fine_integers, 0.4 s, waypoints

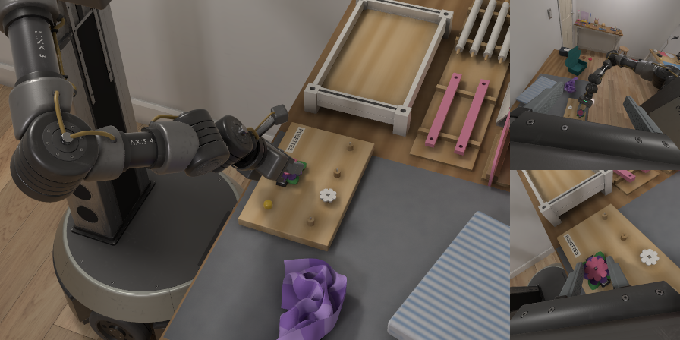R 475 -193 855, 27 63 -73, 92 -39 0, 41. L 452 -2 1402, -4 -89 -45, -100 6 -2, 110. Camera 888 -1158 1994, -30 60 -74, 92 39 -5
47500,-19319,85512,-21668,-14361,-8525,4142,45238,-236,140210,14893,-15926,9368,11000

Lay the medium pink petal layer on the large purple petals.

47511,-19320,84946,-21670,-14360,-8534,3042,45256,-210,140202,14888,-15924,9368,11000
